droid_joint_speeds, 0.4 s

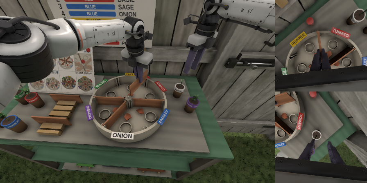R joints 108 34 -110 57 -73 90 -9, 594 -309 200, 0 0 -100, 49 -87 0, 49. L joints 102 -8 -114 43 -64 72 8, 599 -57 145, 13 -11 -98, -63 -78 0, 5. Torso joints 373. Base. Head -5 46. Camera 150 -7 523, 69 -6 -72, -9 -100 0

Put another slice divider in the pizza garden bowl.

[0.00, 0.00, 0.00, 0.00, 0.00, 0.00, 0.00, 0.62, -0.06, -0.01, -0.02, 0.00, -0.03, -0.06, 0.00, 1.00, 0.000, 0.000, 0.000, 0.000, 0.00, 0.00]
